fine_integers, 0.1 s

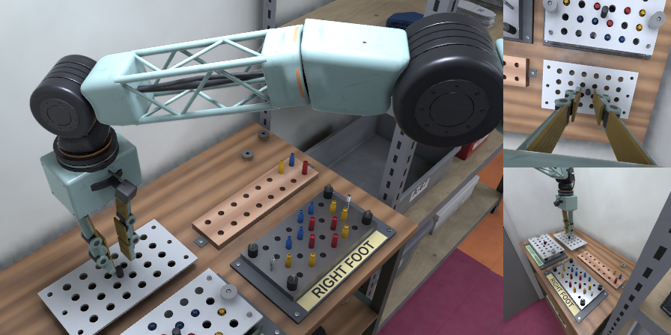R 766 828 944, 0 -1 -100, -19 98 -1, 30. Base. Camera 153 950 1688, 61 -41 -68, -54 -84 1
76592,82764,94443,3068,-31223,160,2987,0,0,0

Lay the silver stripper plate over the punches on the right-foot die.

76744,82951,94082,3055,-31304,0,2987,-9,2,1
